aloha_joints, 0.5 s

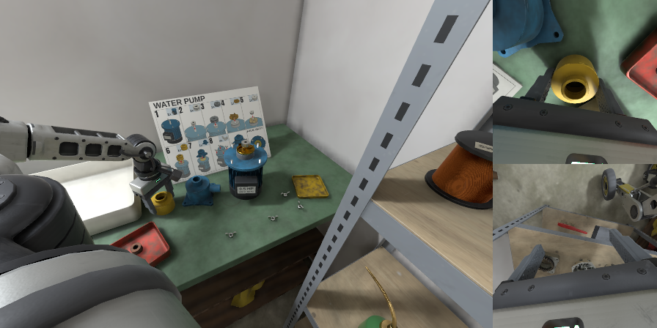R joints 46 135 -120 133 67 -24 3, 13 -457 46, 0 0 -100, 0 100 0, 110. L joints 82 101 -113 102 -96 59 -75, 257 527 28, 0 0 -100, -98 -21 0, 67. Torso joints 435. Base. Head 39 39. Camera 107 54 519, 60 49 -63, 63 -78 0
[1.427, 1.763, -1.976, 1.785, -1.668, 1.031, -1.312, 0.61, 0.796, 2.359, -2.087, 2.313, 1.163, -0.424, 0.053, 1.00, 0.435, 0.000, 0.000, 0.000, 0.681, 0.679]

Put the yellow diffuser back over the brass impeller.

[1.544, 1.795, -1.878, 1.860, -1.664, 1.248, -1.249, 0.52, 0.796, 2.358, -2.087, 2.313, 1.164, -0.424, 0.053, 1.00, 0.435, 0.000, 0.000, 0.000, 0.681, 0.679]
